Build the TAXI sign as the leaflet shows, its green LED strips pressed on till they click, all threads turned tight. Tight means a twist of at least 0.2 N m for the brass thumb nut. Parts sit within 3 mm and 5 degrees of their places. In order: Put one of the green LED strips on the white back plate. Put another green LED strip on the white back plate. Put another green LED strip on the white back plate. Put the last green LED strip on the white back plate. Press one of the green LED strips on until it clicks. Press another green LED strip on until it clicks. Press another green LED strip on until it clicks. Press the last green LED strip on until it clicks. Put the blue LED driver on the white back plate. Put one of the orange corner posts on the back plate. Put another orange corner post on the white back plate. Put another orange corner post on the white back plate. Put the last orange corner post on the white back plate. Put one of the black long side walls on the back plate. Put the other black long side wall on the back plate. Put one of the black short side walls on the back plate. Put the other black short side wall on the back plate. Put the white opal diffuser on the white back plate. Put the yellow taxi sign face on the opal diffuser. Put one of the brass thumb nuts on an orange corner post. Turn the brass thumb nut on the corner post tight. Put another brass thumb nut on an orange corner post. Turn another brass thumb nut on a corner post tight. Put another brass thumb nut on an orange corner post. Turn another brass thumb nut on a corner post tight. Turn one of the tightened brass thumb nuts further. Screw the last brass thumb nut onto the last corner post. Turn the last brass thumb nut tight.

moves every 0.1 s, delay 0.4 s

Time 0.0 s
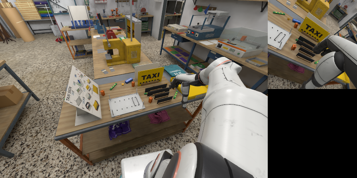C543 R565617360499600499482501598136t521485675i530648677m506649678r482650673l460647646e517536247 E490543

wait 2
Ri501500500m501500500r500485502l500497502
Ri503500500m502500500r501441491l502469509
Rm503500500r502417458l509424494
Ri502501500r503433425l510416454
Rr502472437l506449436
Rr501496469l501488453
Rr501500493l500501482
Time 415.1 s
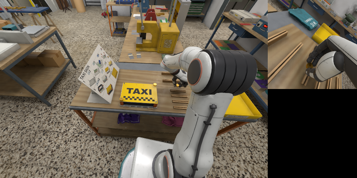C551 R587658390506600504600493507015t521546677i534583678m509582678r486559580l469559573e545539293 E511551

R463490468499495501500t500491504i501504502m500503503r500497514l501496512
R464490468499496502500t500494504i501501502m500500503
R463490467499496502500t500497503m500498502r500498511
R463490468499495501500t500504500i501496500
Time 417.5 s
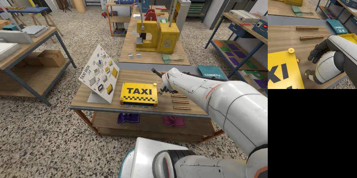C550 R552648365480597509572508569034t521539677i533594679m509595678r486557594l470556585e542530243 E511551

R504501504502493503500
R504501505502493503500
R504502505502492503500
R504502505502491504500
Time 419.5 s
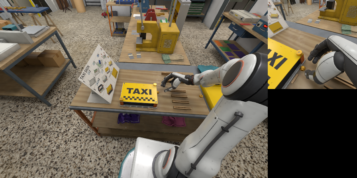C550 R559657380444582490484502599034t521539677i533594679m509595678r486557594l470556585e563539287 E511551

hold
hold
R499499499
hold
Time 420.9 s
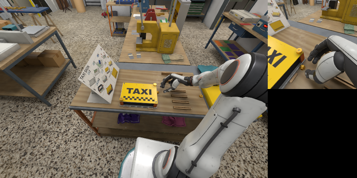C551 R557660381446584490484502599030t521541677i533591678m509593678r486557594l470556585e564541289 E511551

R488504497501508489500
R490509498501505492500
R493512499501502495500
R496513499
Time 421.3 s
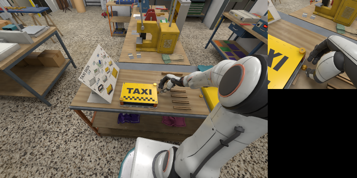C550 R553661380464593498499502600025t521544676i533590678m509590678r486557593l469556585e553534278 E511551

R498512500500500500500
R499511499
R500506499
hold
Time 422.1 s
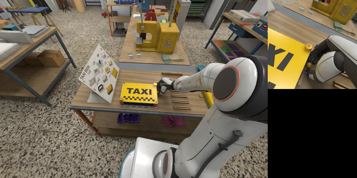C550 R549669380473596501506501600026t521543676i533590678m509590678r486557593l469556585e549533277 E511551

Rt500504500i500497500m500495500
hold
Ri500496500m500495500
Rt500503500i500496500m500495500
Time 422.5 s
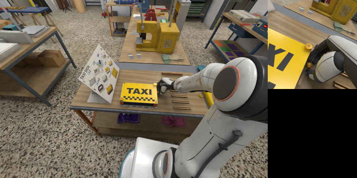C550 R549669380473596501506500600025t521543676i533590678m509590678r486557593l469556585e549534277 E511551

Ri500496500m500495500
Rt500503500i500495500m500495500
Rt500498500i500495500m500495500
Ri500495500m500501500
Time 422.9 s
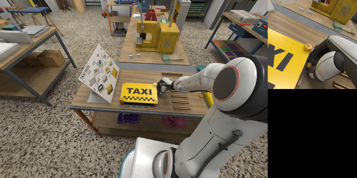C550 R549669380473596502507500600017t522547676i534587678m509584678r486557593l469556585e550534277 E511551

Ri500494500
Ri500494500
Ri500494500
Rt500502500i499498499m500498499
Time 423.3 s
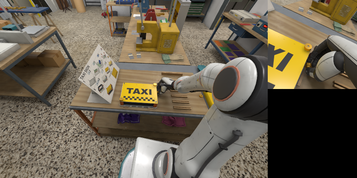C550 R549669380473596502507500600013t522547676i534582678m509579678r486557593l469556585e549534277 E511551

Rt500507499i499498499m500496499r500500498l501500498
Rt501511498i498497498m500495498r500500496l501501496
Ri499496498r500500496
Rt502509498i499494498m499496499r500500496l501501496
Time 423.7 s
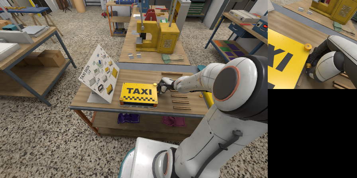C550 R549669380473596502507500600012t521546676i534577679m509581678r486557593l469556585e549534277 E511551

Rr500500496l501501497
Rr500501496l501501497
Rt503508498i498493498m500499500r500501496l500501497
hold
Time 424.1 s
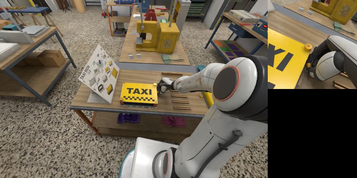C550 R549669380473596501507500600007t520549676i534578678m509578677r486557589l470557581e549534277 E511551

R499501498r499501496l500501497
R501498499
R504494500r499501497l500501497
R512493502t503510498i498490497r500502498
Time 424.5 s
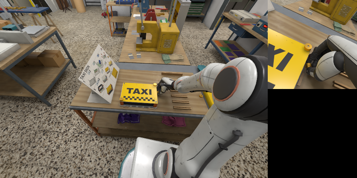C550 R549669380473596501507500600006t520550676i534578679m508575677r486558584l470558577e549534277 E511551

R518494503501500498500
R519496503503500493500
R517498502505500488500r499502499l500500499
R512500501505500488500
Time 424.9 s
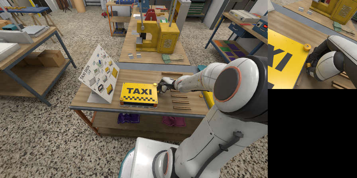C550 R551668380474596501506501600006t520550676i534578679m508575677r486559581l469559573e550533276 E511551

R509500501504500489500t504509497m500498499
R507501499503500491500
R503504498502500495500
R501504499501500498500t502505499i499495498
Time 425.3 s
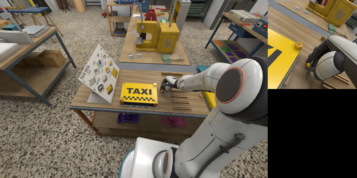C550 R559667382485599506506495600005t520550677i535578679m508575677r486561579l469559572e550533275 E511551

Rt500501500i500499500m500501500
Rt500499500i500501500m500502500
Rt500499500i500502500m500503501
Rt500498500i499502500m500503501
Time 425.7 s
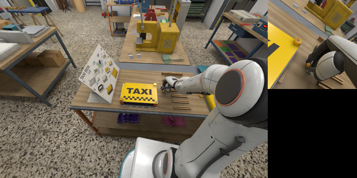C550 R562668382495599510505490599004t520550676i535578679m508574676r485561579l468559572e549533274 E511551

Rt500498500i499503500m500503500
Rt501493500i499510499m500510500r500499502l500499502
Rt501488500i500514499m500516501r500497508l501497508
Rt501492500i500511499r500498506l501498505
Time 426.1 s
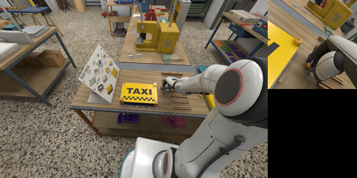C550 R562668382496599510505490599009t520548677i535580679m508576676r485561579l468559572e549533274 E511551

Rt501497500i500505500r500498509l502497505
Rm501503501r500498507l502498504
Rt500501500r500498505l501498504
Rt500501500m500501500r500500503
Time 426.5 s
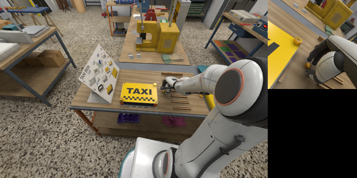C550 R562668382496599510505490599031t521539677i534592678m508590677r485559585l469557577e549533274 E511551

Rl500501502
hold
Rl501501502
hold
R500499500499498499500
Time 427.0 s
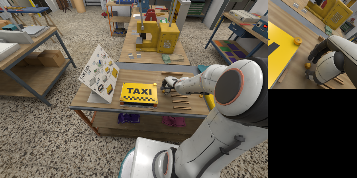C550 R562668382496599510505490599035t521539677i534595678m509594678r486557593l470554583e549533274 E511551

R501499500498493499500
R501499500498490499500
R501499500497488499500
R501498499496487498500
R502498499496486498500
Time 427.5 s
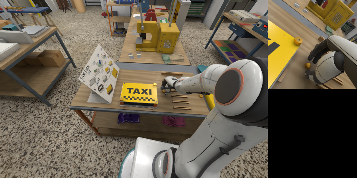C550 R562668383496600509502491600034t521539677i534595678m509594678r486557594l470555585e549533275 E511551

R502499499496486498500
R502499497497489498500
R503499494498494499500
R503498493
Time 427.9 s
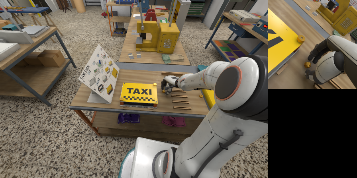C550 R562668382498600503483496599034t521539677i534595678m509594678r486557594l470555585e551534277 E511551

R503497493
R502498492
R503498492
R503498492
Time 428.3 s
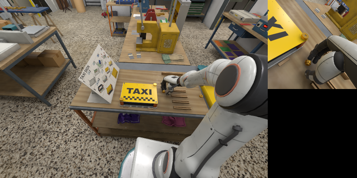C550 R564668380500600499470501595034t521539677i534595678m509594678r486557594l470555585e552534279 E511551

R503498492
R502495495500499500500
R501491498
R500491500
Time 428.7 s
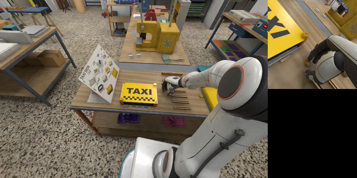C550 R565667377500600499470501595034t521539677i534595678m509594678r486557594l470555585e552534276 E511551

hold
hold
hold
R495503501502499503500
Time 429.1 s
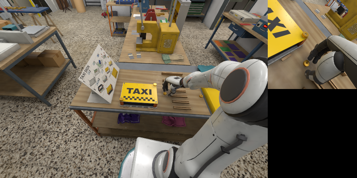C550 R565665376500600499469501595034t521539677i534595678m509594678r486557594l470555585e551533274 E511551

R491506503504499505500
R493510503504499504500
R496511501503500502500
R499511500
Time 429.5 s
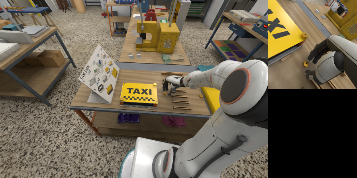C550 R565664376499600500469500595034t521539677i534595678m509594678r486557594l470555585e551533273 E511551

R500508500
R500504499
hold
hold
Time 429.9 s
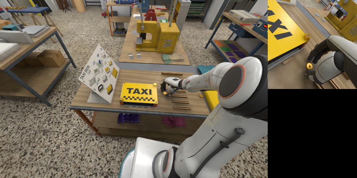C550 R562669378494600504469494595034t521539677i534595678m509594678r486557594l470555585e553534277 E511551

hold
R500501500500499500500
R500501500499499499500t500502500i500496499m500497500
R500500500499500500500t500504500i500494500m500495500
hold
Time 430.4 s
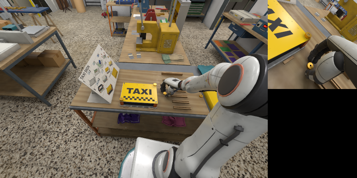C550 R562670378494600504469494595034t521539676i534595678m509594678r486557594l470555585e553534278 E511551

R500500500500500500500t500505500i500495500m500495500
Rt500505500i500494500m500495500
Rt500505500i500494500m500495500
Rt500506500i500494500m500495500
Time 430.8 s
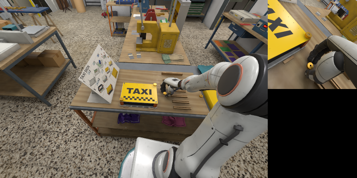C550 R562670378495600502468496595028t522541677i534590678m509591678r486557594l470555585e553534279 E511551

Rt500501500i500498500m500495500
Rt500504499i499498499m500499500
Rt500509497i499495498m500498498r500500498l500500499
Rt501515496i499493498m500496498r500500496l501500496
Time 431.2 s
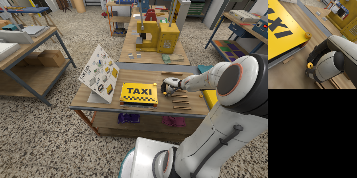C550 R562670378495600502468496595020t522544677i534584679m509585678r486557594l470555585e553534279 E511551

Rt501518495i499492497m500494497r500500496
Ri498492497r500500496l501501496
Ri498492497m500493497r500500496l501501496
Rr500501496
